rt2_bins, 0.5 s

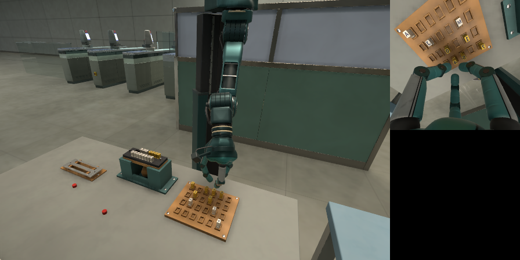R 505 -263 77, -5 -4 -100, -97 24 4, 18, tips 0 -17 152, 16 9 152, -15 9 152. Base. Camera 938 -493 486, -85 30 -43, 33 94 2

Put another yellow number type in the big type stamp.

0 128 128 121 127 128 128 224 128 128 128 128 128 128 128 128 128 128 128 128
